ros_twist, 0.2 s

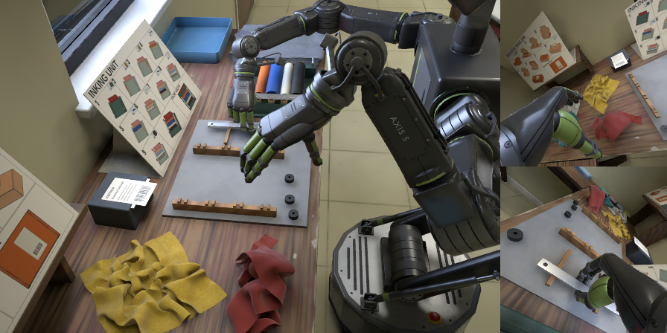R 549 -38 33, 0 0 -100, 0 100 0, 15, tips 15 30 125, 24 60 126, 6 60 126, -10 40 66, -21 39 60. L 400 448 329, 1 0 -100, -97 -25 -1, 96, tips 15 12 123, 21 -106 124, 4 -106 125, -13 -107 122, -28 -104 102. Base. Camera 347 999 829, 14 -72 -67, -99 -15 -5

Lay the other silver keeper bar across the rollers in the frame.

right_twist: {linear: {x: 0.000, y: 0.000, z: 0.000}, angular: {x: 0.00, y: 0.00, z: 0.00}}
right_gripper: {position: 0.000}
right_thumb: {thumb_x: 0.005, thumb_y: 0.068, thumb_z: -0.023}
right_index: {index_x: -0.004, index_y: -0.028, index_z: -0.008}
right_middle: {middle_x: -0.005, middle_y: -0.031, middle_z: -0.014}
right_ring: {ring_x: 0.000, ring_y: 0.000, ring_z: -0.015}
right_little: {little_x: -0.001, little_y: 0.000, little_z: -0.011}
left_twist: {linear: {x: 0.000, y: 0.000, z: 0.000}, angular: {x: 0.00, y: 0.00, z: 0.00}}
left_gripper: {position: 0.096}
left_thumb: {thumb_x: 0.000, thumb_y: 0.000, thumb_z: 0.000}
left_index: {index_x: 0.000, index_y: 0.000, index_z: 0.000}
left_middle: {middle_x: 0.000, middle_y: 0.000, middle_z: 0.000}
left_ring: {ring_x: 0.000, ring_y: 0.000, ring_z: 0.000}
left_little: {little_x: 0.000, little_y: 0.000, little_z: 0.000}
cmd_vel: {linear: {x: 0.000, y: 0.000}, angular: {z: 0.00}}
